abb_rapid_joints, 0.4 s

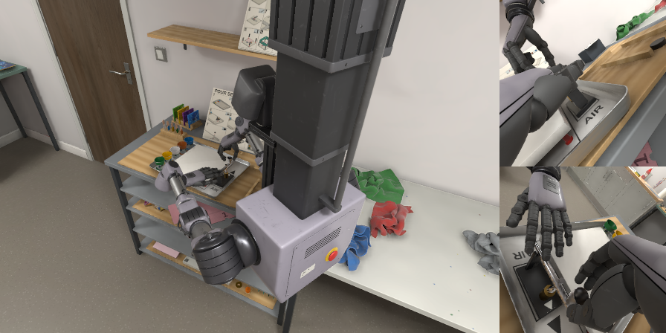R joints 52 3 72 32 -99 -44, 668 -214 120, 0 -1 -100, 59 81 -1, 29, tips 15 25 124, 22 69 125, 5 69 125, -11 40 65, -27 38 59. L joints 52 -12 44 55 -85 -80, 628 -57 27, 1 -45 -90, 1 90 -45, 30, tips 56 -104 74, 30 -143 97, 5 -154 102, -20 -145 98, -44 -122 85. Torso joints 461. Base. Camera -368 444 1019, 63 -48 -61, -59 -81 2
T_ROB_R: MoveAbsJ [51.7,3.3,72.2,32.1,-99.3,-43.9], vmax, fine, tool0;
T_ROB_R: g_MoveTo 29.2;
T_ROB_R: Set_thumb [15.3,24.6,124.3];
T_ROB_R: Set_index [22.4,68.9,125.5];
T_ROB_R: Set_middle [5.0,68.8,125.0];
T_ROB_R: Set_ring [-11.3,39.8,65.5];
T_ROB_R: Set_little [-27.0,37.6,59.1];
T_ROB_L: MoveAbsJ [52.3,-12.5,44.1,54.7,-85.0,-80.3], vmax, fine, tool0;
T_ROB_L: g_MoveTo 29.6;
T_ROB_L: Set_thumb [55.7,-103.6,74.2];
T_ROB_L: Set_index [30.3,-142.8,97.0];
T_ROB_L: Set_middle [5.0,-153.5,101.7];
T_ROB_L: Set_ring [-20.1,-144.6,97.8];
T_ROB_L: Set_little [-44.2,-121.5,85.2];
Set_torso [460.9];
Set_base [0.0,0.0,0.0];

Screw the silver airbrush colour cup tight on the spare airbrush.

T_ROB_R: MoveAbsJ [61.1,5.1,54.2,41.8,-106.0,-68.8], vmax, fine, tool0;
T_ROB_R: g_MoveTo 29.4;
T_ROB_R: Set_thumb [15.4,24.7,124.3];
T_ROB_R: Set_index [22.8,68.3,125.5];
T_ROB_R: Set_middle [5.0,68.7,125.0];
T_ROB_R: Set_ring [-11.4,39.8,66.0];
T_ROB_R: Set_little [-27.4,37.8,58.6];
T_ROB_L: MoveAbsJ [51.8,-13.0,44.3,51.8,-85.4,-79.3], vmax, fine, tool0;
T_ROB_L: g_MoveTo 14.5;
T_ROB_L: Set_thumb [55.5,-103.7,74.2];
T_ROB_L: Set_index [30.6,-142.8,97.0];
T_ROB_L: Set_middle [5.0,-127.9,122.3];
T_ROB_L: Set_ring [-19.7,-144.2,97.1];
T_ROB_L: Set_little [-43.9,-121.4,85.3];
Set_base [0.1,0.1,0.0];
